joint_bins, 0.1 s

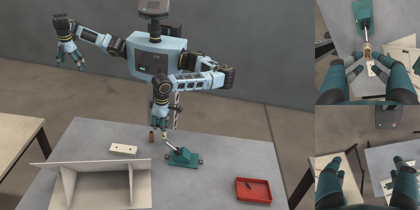R joints 152 70 -116 107 -60 115 129, 363 -333 326, 0 0 -100, 0 100 0, 112, tips 19 -66 131, 19 66 131, -19 66 131, -19 -66 131. L joints 109 44 -94 93 -76 98 51, 497 195 208, 1 0 -100, 100 4 1, 18, tips 19 17 130, 19 -17 131, -19 -17 131, -19 17 131. Torso joints 670. Base. Camera 1244 455 972, -73 -27 -63, -35 94 1

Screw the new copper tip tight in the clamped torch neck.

128 128 128 128 128 128 128 255 128 128 128 128 128 128 128 128 128 128 128 128 130 127 124 124 129 127 168 39 128 128 128 128 128 128 128 128 128 128 128 128 128 128 128 128
